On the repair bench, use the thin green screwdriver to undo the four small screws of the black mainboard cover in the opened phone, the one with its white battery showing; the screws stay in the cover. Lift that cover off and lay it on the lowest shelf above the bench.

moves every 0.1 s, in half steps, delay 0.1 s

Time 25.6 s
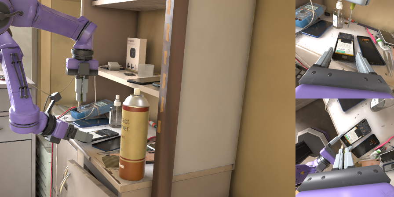C511 R453553500500600500594500534007e415491426 L457583501563540566572500431072e381503510

R505522510 L466504492500512502500e484480509
R507534514500498500500e515526509 L449504485498518502500e479472513
R507536516e520530509 L441504483498520502500
R507538516e520530509 L437504481498520502500
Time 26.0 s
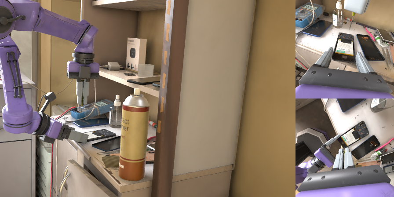C511 R454558502500600500594500534007e417495427 L451583499569540561566500425072e378500511

R509538518 L439504481498520502500
R509540516500498498500 L439504479500520502500
R507540516 L441504481500520502500
R507540516 L441502481500520502500
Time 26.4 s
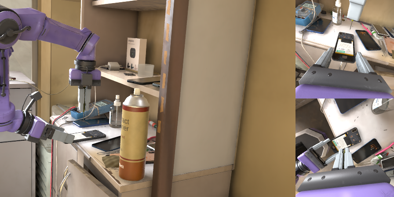C511 R455564504500600500594500535007e419499430 L442583496575540553558500419072e375496513

R507538516500498500500 L441502481500522502500
R507538510 L441500481500522502500
R504538506 L445500483500520500500
R500540502 L459498488500514500500
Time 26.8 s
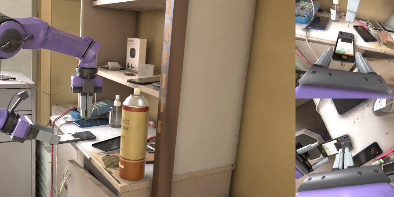C511 R457570506500600500593500536007e419504432 L433583493580541544548500412072e371493515

R500538500500498500500
R500532500
R500524500 L498500498
hold
